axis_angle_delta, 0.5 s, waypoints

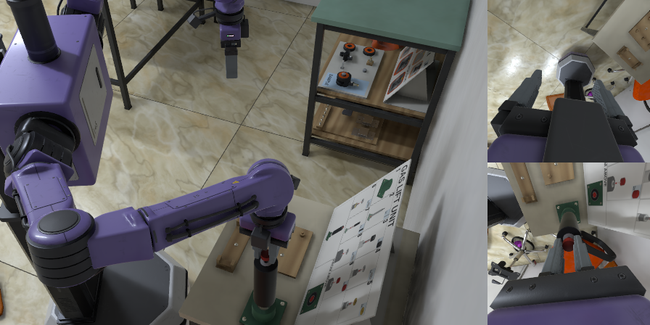R 497 -365 261, 0 0 -100, 90 -43 0, 21. L 449 163 351, 0 0 -100, 0 -100 0, 94. Base. Camera 429 -909 1106, 3 68 -73, 100 -6 -1

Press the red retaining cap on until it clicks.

right position: 0.0 -0.1 -0.4; rotation: -0.23 0.97 -0.09 0.2; gripper: 0.0
left position: 0.0 0.1 0.0
base: 0.0 0.0 0.0
